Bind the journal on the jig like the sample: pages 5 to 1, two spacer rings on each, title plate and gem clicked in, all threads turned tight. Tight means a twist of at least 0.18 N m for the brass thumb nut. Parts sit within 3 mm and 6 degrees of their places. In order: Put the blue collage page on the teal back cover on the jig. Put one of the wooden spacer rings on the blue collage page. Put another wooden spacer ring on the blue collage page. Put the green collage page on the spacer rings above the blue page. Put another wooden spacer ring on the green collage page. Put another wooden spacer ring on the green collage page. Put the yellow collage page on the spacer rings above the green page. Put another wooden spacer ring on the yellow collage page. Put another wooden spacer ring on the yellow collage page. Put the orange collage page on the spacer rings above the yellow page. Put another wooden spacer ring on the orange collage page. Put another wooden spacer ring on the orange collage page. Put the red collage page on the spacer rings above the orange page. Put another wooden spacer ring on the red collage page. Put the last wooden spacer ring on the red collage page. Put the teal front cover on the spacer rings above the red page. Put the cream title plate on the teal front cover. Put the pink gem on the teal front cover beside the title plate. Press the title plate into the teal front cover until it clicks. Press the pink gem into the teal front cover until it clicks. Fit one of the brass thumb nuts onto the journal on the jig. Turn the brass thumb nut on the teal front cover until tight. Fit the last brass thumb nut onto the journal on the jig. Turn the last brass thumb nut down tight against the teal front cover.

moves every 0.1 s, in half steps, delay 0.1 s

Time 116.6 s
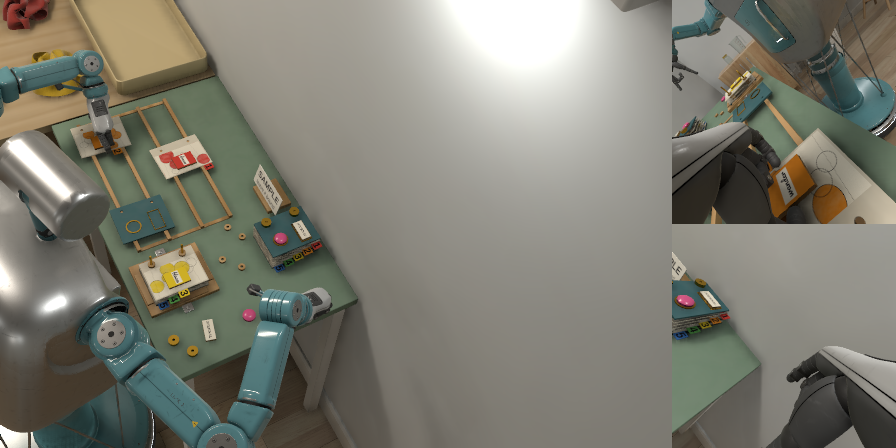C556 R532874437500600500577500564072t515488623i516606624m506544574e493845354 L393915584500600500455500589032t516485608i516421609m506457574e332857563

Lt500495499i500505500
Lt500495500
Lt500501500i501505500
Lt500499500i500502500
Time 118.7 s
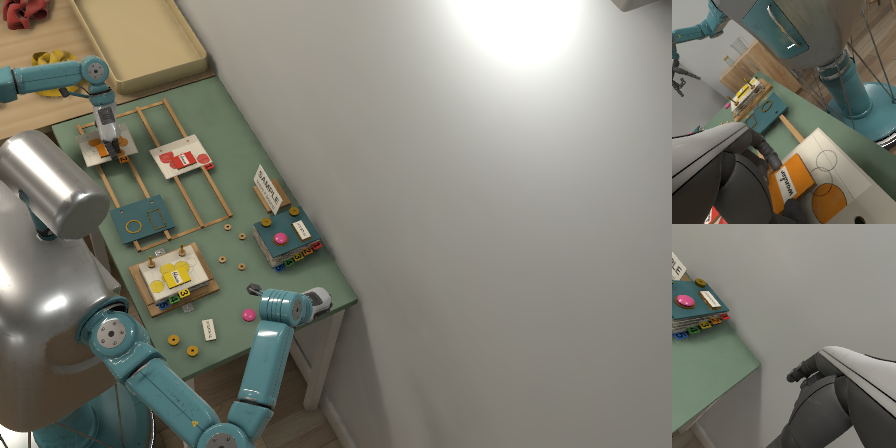C556 R532874437500600500577500564072t515488623i516606624m506544574e493845354 L401907569500600501456499590023t517480607i517428608m506455563e330854563

L557478402
L557478402
L557480402
L557482402498498500500e549498510
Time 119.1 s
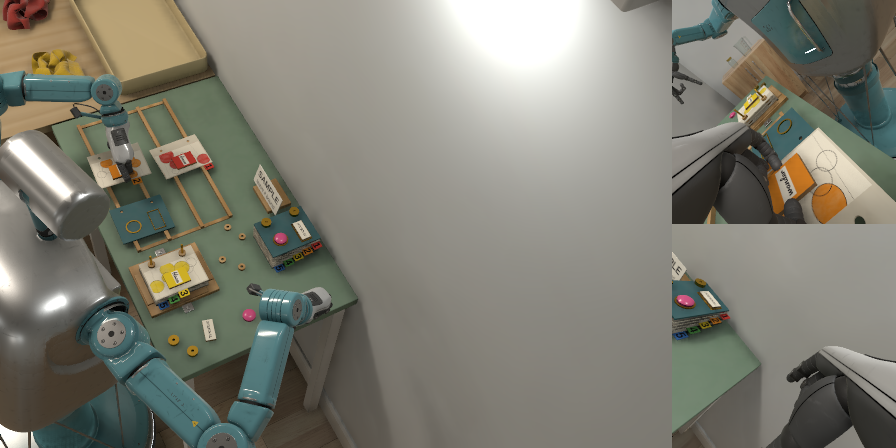C556 R532874437500600500577500564072t515488623i516606624m506544574e493845354 L413902548500600500455499589023t517480607i517428608m506455563e334854564

L557482402
L557482402
L557484402
L557484402500498500500e582496504
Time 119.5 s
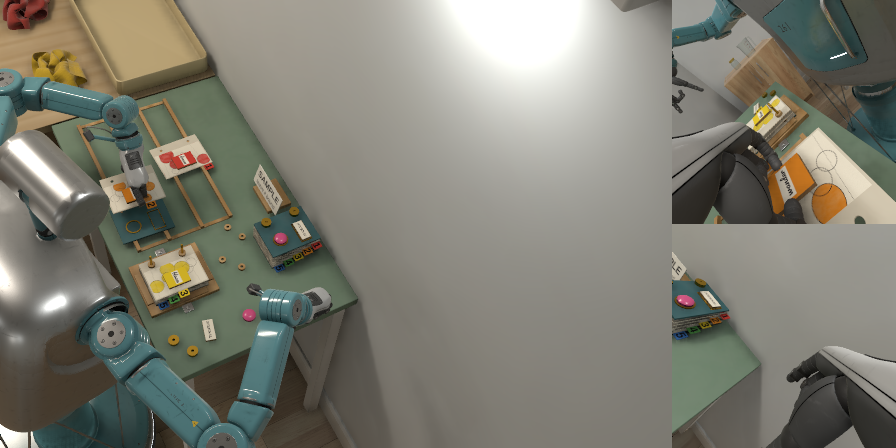C556 R532874437500600500577500564072t515488623i516606624m506544574e493845354 L425899528499600500454500589023t517480607i517428608m506455563e346854566

L557486402e589492499
L557486402e594492492
L557486402498498500500e597492484
L557486402e600492476
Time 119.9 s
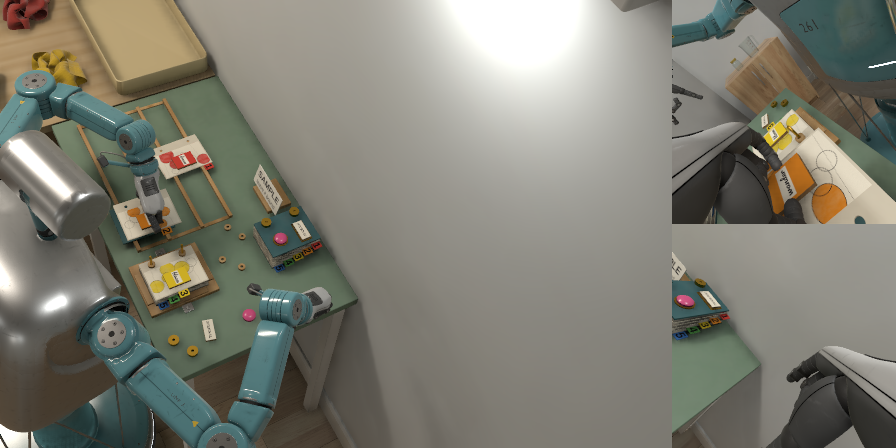C556 R532874438500600500577500564072t515488623i516606624m506544574e493845354 L437896507499600500453499588023t517480607i517428608m506455563e365853566

L557490402e601492468
L557492404e598490462
L554494410498498500500e590490457
L546498421
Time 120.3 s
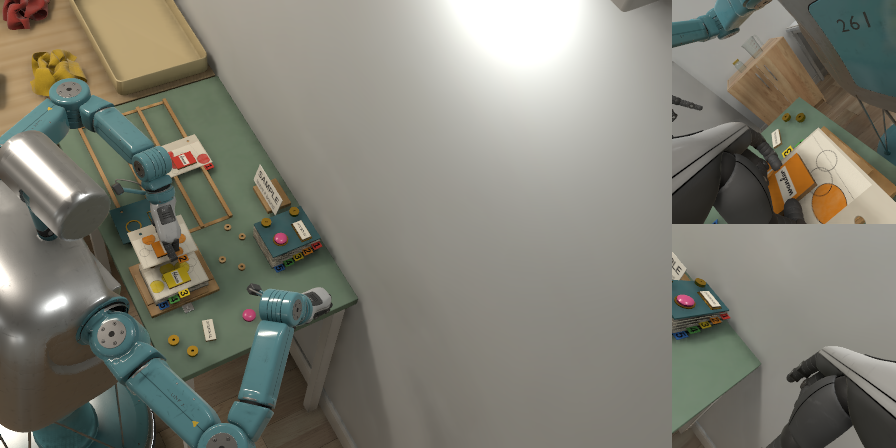C556 R532874437500600500577500564072t515488623i516606624m506544574e493845354 L449894487498600500453499588023t517480607i517428608m506455563e387851560

L529510447
L513518475
L503514492
hold
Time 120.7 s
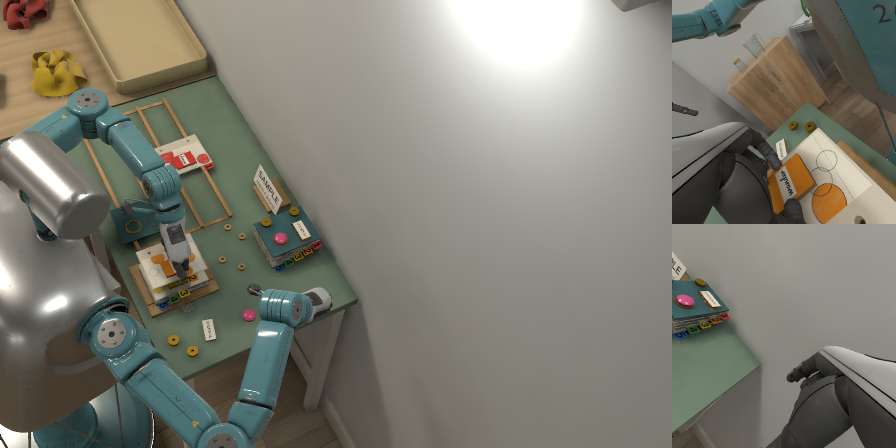C556 R532874438500600500577500564072t515488623i516606624m506544574e493845354 L454896477498600499452500588023t517480607i517428608m506455563e398851553

L500500500
hold
hold
L500504502
L502506502500498502500
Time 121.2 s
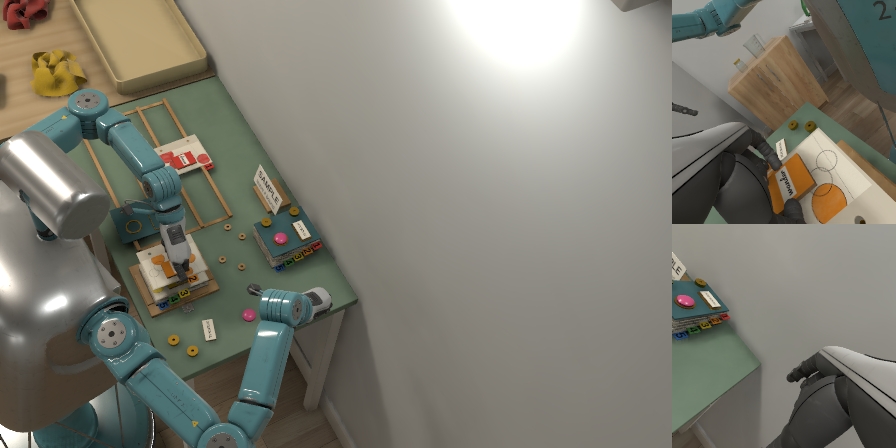C556 R532874437500600500577500564072t515488623i516606624m506544574e493845354 L454896477498600499452500588023t517480607i517428608m506455563e398852553

L502508502
L500510500
L500512500
L500510500
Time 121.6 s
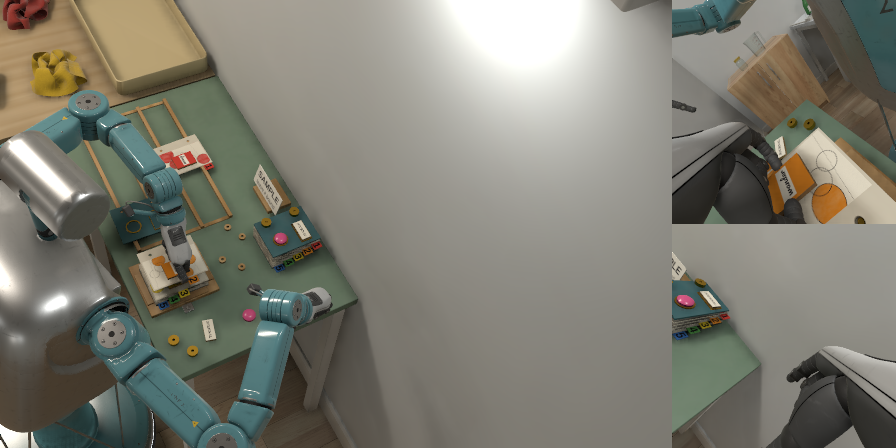C556 R532874437500600500577500564072t515488623i516606624m506544574e493845354 L455898477498600499451500587023t517480607i517428608m506455563e398853553

L500506500
hold
hold
hold
L500520500
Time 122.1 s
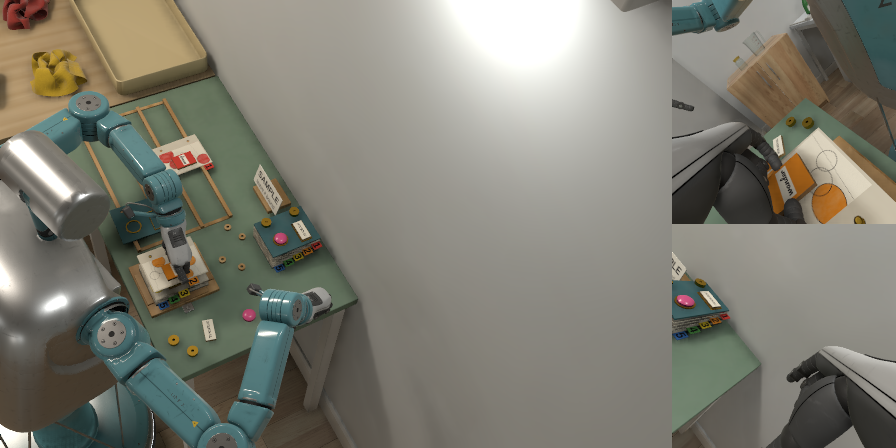C556 R532874437500600500577500564072t515488623i516606624m506544574e493845354 L454899477498600499451500587023t517480607i517428608m506455563e398854553

L500538500
L500540500
L500528500t501491498i501509497
L500514500t500497499i500503499
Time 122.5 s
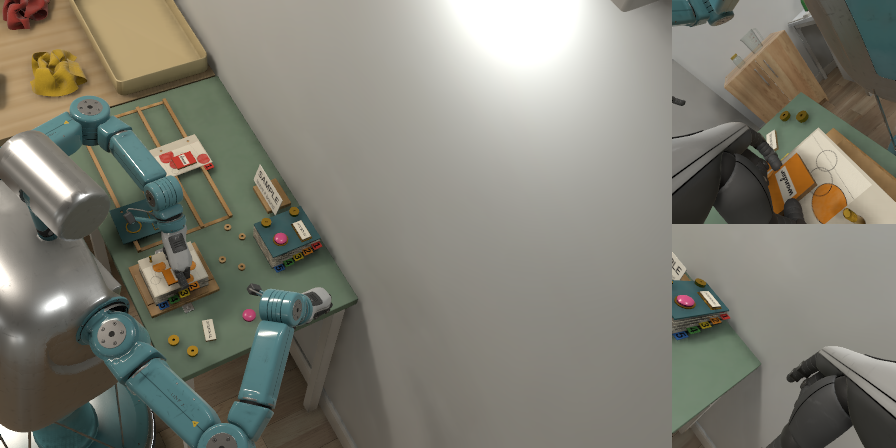C556 R532874438500600500577500564072t515488623i516606624m506544574e493845354 L455906477498600499451500587023t517480607i517428608m506455563e397857552

Lt500501500i500499500
Lt500502500
Lt499502500i500498500
Lt499503500i500498500
Lt499504500i500496500
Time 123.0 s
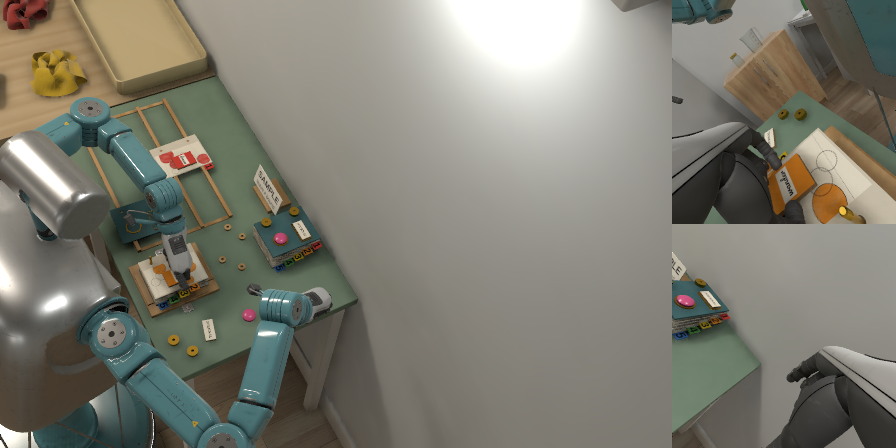C556 R532874437500600500577500564072t515488623i516606624m506544574e493845354 L455907477498600499451500587026t517482607i517426608m506455563e397858552

Lt500502500m500501503
Li499498500m500501506
Lm500500506
Lm500500506
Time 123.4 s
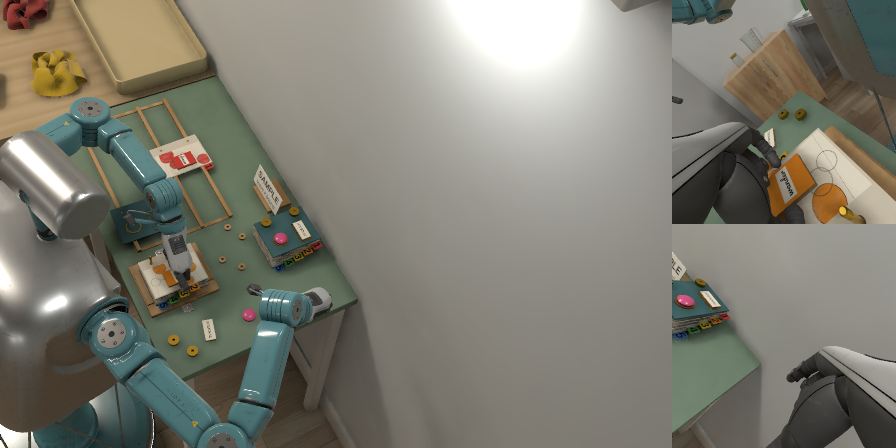C556 R532874437500600500577500564072t515488623i516606624m506544574e493845354 L455907477498600499451500587030t516485607i517422608m506456566e397858552

Lm500500505
Lm500500504
hold
hold
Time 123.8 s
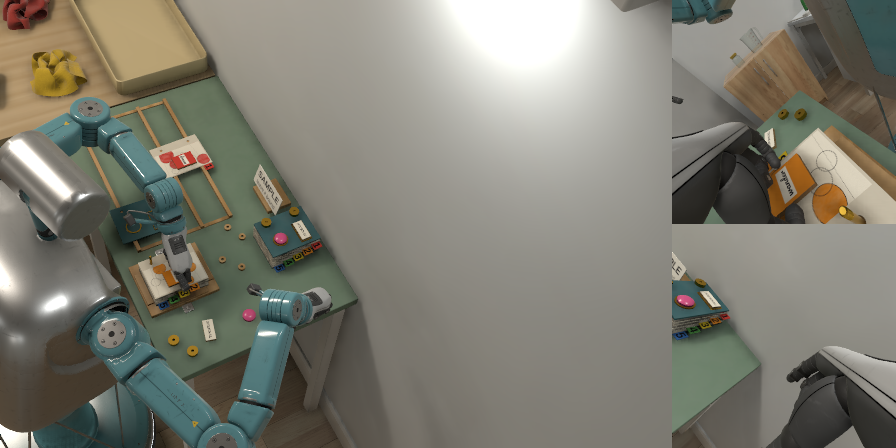C556 R532874437500600500577500564072t515488623i516606624m506544574e493845354 L455907477498600499451500587030t516485607i516422608m506456573e397858552

L501474504500496500500t501495499i501506500m500500501
L507450511500490500500t501489499i501511500
L520446537500468500500t500498499i500502499e484458516
L533460561500444500500t500495499i501504498m500500498
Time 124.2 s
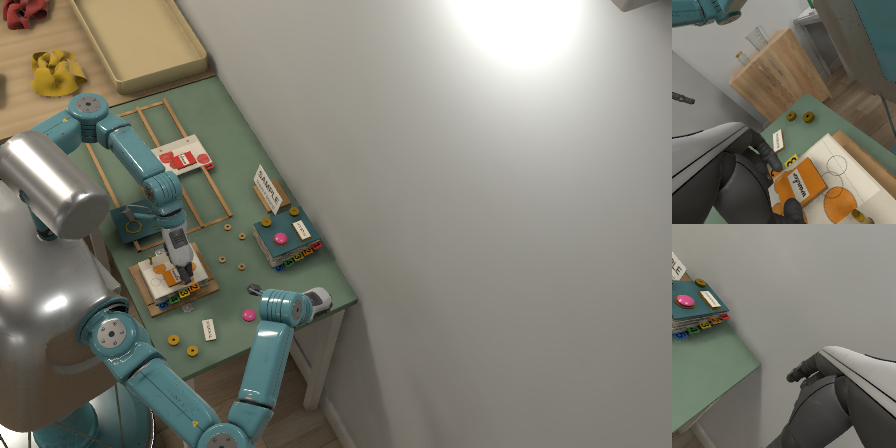C556 R532874437500600500577500564072t515488623i516606624m506544574e493845354 L456900479498600499446500584020t517478606i517430608m506456574e397855553

L542480578500430498500t500499500i500503500m499500500
L544496582502426498500m500500501
L546508584502424498500t501497500i500502501
L546514582502424498500t500499500i500502500
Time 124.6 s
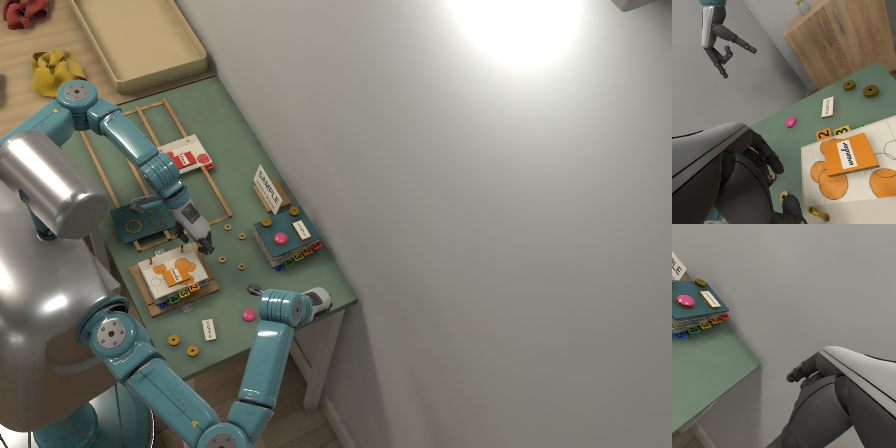C556 R532874438500600500577500564072t515488623i516606624m506544574e493845354 L464897495499600499412500548017t517476606i517432607m506456574e391850557

L546522582502424500500t500494499i501506498m500500497
L546528582502424500500t500499500i500501500m499500500e511508493
L546538582502424498500t500497499i500503499m500500499e518514488
L542544578502428498500t500501501i499497501m500500502
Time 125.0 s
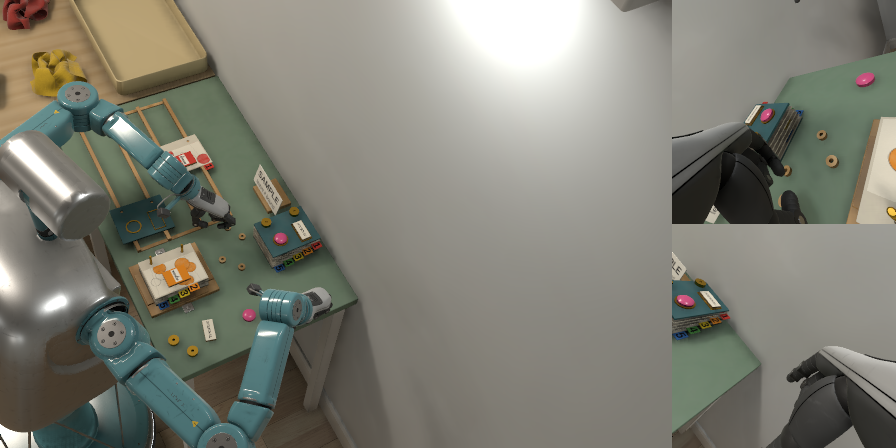C556 R532874437500600500577500564072t515488623i516606624m506544574e493845354 L474902513500600499400500495011t517472606i518435607m506457573e391851557

L533550561502442500500m500500501
L523552541502462500500
L512534520502480500500i500499500
L503514506
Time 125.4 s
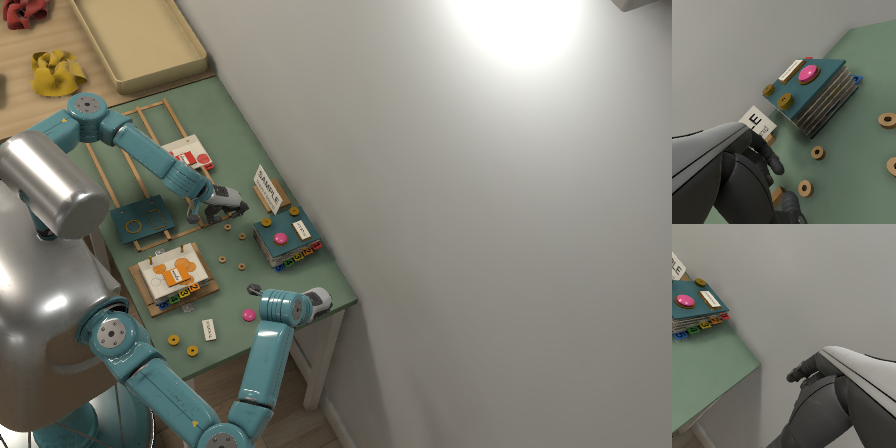C556 R532874437500600500577500564072t515488623i516606624m506544574e493845354 L480912524500600500409500459013t517473606i517433608m506457574e395856554

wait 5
L500500498
hold
hold
hold
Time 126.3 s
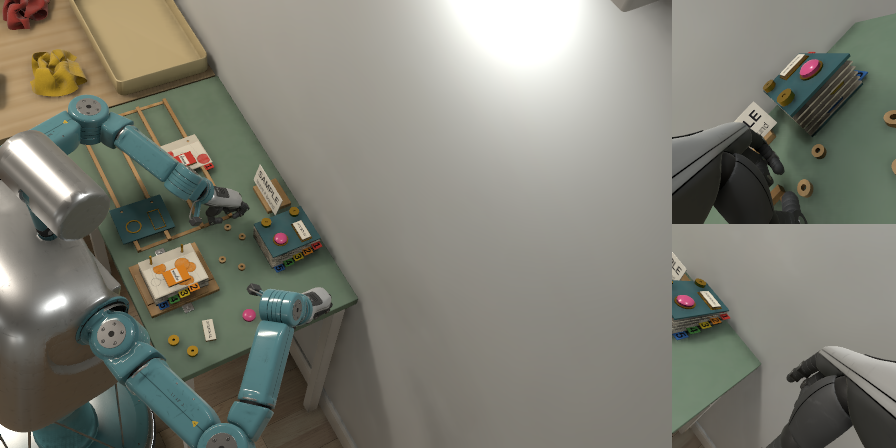C556 R532874437500600500577500564072t515488623i516606624m506544574e493845354 L481912524500600500409500458013t517473607i517433607m506457574e396857553

L503510494
L503520490
L503526490
L502526496
L502524498
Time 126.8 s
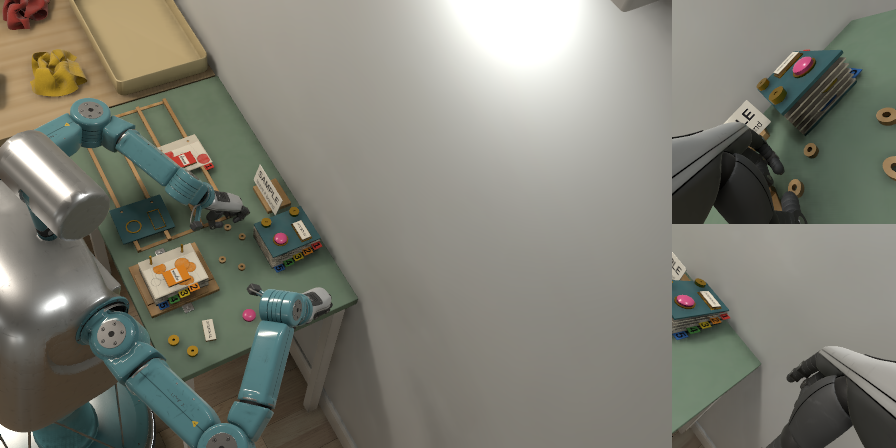C556 R532874437500600500577500564072t515488623i516606624m506544574e493845354 L481915523500600500409500458013t517473607i517433607m506457574e397859552

L500520500
L498512500
L500504500
hold
